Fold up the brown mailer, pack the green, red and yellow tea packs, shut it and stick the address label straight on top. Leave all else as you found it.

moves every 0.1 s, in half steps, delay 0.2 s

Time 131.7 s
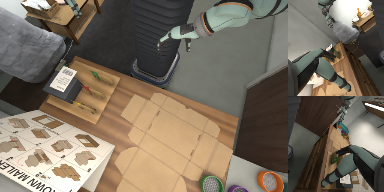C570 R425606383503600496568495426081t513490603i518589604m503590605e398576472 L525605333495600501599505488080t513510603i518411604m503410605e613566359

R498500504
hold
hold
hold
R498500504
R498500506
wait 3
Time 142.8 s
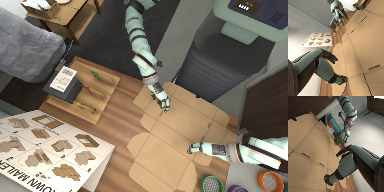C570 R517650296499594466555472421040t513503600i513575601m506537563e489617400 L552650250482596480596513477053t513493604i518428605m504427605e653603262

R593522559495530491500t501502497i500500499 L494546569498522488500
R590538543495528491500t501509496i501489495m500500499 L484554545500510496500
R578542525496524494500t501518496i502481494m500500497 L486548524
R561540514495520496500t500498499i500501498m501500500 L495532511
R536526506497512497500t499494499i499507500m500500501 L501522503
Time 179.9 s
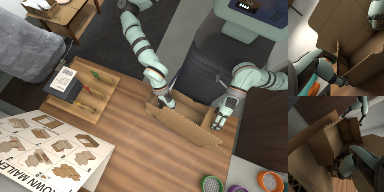C570 R520659290477593470580500440000t515532590i516544591m505538553e482605381 L570648278486592464540538583066t513500604i518420605m504421605e655642319

L496524500493504491500
hold
Rt503520486 L499518497502502494500i503506501
Lm501502501
L499516497506502496500i503507501
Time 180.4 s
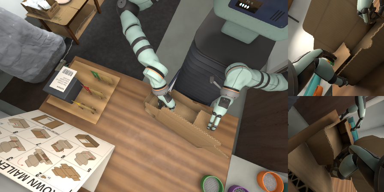C570 R519659290477593470580500440000t515532591i516544591m505538553e482605381 L568651278496590458547539579067t513500604i517419605m503420605e653642318

L499516497505502498500i503508501m502503501
L498520495497502503500
Rt502515490i503487490 L498524495487502510500i503509501
Rt500506497i501495497 L498528495482502512500m502503501
R503492497t500499500i500501500 L498526495482502512500t500500501e518494482
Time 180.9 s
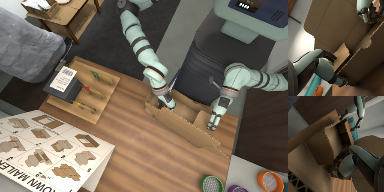C570 R519659290477593470580500440000t515532591i516544591m505538553e482605381 L568652278494588454546544577067t513500604i517420605m503420605e654642317

R503460497t500498500 L498522495491502507500i502509501
R500426500501502498500t500500499 Lm502505501
R490410515505512487500t500500499i500501500 Li500508501m501503500
R476408533508522475500t500498500i499504500m500499502 Lt501494501i499507501
R449422553505528461500t500492501i499509500m500499505 Lt501492501i498508501m500504500
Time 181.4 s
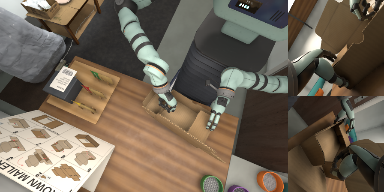C570 R520653290478593470580500440000t515530591i516545592m505538553e480601381 L568654277485579441540560569071t512503605i520419605m503418605e658641314

R430446560501526455500t499487501i498514500
R449472540499516470500t499487501i498514500m500500505
R480490511i499510500m500500505
R496498498501502498500t499496499
L502510494
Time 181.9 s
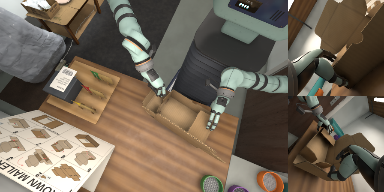C570 R509634302501597475563480425016t514519591i514559592m505537558e473588398 L567654277485579441541559569071t511501605i518418605m502417605e658641314

hold
Rt500499500
Rt500498503i500503504m500500504 Lt500494500
Rt501492510i500511511m499501517
Rt502483513i502519512m498518535
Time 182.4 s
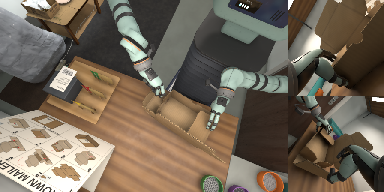C570 R508634302501597475562480424023t513515591i514564592m505537562e473587399 L568654277485579441541559569071t512501605i518418605m502417605e658641314

Rt500479509i503520507m498546537
Rt500482503i504512502m499545524
Rt498490500i503505500m500535508
Rm500517500
hold
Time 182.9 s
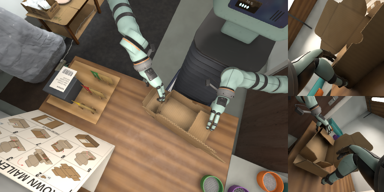C570 R508634302501597475562480424079t514492604i517588604m503578605e473587399 L568654277485579441541559569070t511501604i518418605m502417605e658641314

R498500504499502497500t500502501i500498501m500500499
R475506535493514486500m500498500
R451516567485524472500t500504501i500496501m500497500
R445538573477526467500i500496501
R448560559471528471500t500512503i500491502m500494501
